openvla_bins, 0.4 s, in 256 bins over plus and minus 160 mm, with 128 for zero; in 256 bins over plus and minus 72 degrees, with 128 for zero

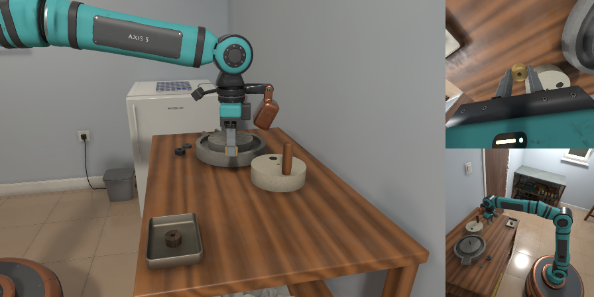R 22 0 732, 1 93 36, 8 -36 93, 30. Camera 1185, -1 -93 -37

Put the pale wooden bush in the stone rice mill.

129 78 180 128 128 128 47
